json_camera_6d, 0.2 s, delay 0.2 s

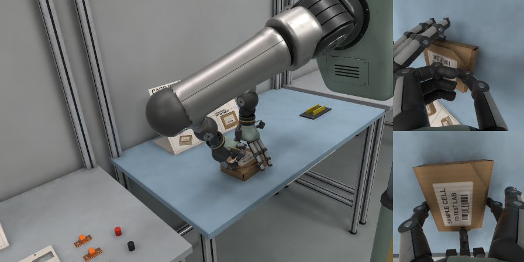R 189 106 1178, 4 93 37, 69 24 -68, 108, tips 0 -66 145, 23 90 139, 0 60 147, -23 90 139. L 139 117 1123, 48 53 70, -53 81 -25, 0, tips 0 0 145, 23 -11 108, 0 -12 109, -23 -11 109. Base. Camera 649, -9 -90 -42
{"right": {"position": [0.189, 0.106, 1.178], "rotation": [0.721, -0.283, 0.633, 0.692, 0.240, -0.681], "gripper": 0.108, "thumb": [0.000, -0.066, 0.145], "index": [0.023, 0.090, 0.139], "middle": [0.000, 0.060, 0.147], "ring": [-0.023, 0.090, 0.139]}, "left": {"position": [0.139, 0.117, 1.123], "rotation": [0.703, 0.246, -0.667, -0.526, 0.812, -0.255], "gripper": 0.000, "thumb": [0.000, 0.000, 0.145], "index": [0.023, -0.011, 0.108], "middle": [0.000, -0.012, 0.109], "ring": [-0.023, -0.011, 0.109]}, "base": [0.000, 0.000, 0.000]}

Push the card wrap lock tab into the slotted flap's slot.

{"right": {"position": [0.189, 0.107, 1.177], "rotation": [0.721, -0.283, 0.633, 0.692, 0.240, -0.681], "gripper": 0.093, "thumb": [0.000, -0.059, 0.146], "index": [0.023, 0.084, 0.143], "middle": [0.000, 0.052, 0.148], "ring": [-0.023, 0.083, 0.143]}, "left": {"position": [0.141, 0.120, 1.124], "rotation": [0.703, 0.246, -0.667, -0.526, 0.812, -0.255], "gripper": 0.001, "thumb": [0.000, 0.001, 0.146], "index": [0.023, -0.011, 0.108], "middle": [0.000, -0.012, 0.108], "ring": [-0.023, -0.011, 0.108]}, "base": [0.000, 0.000, 0.000]}
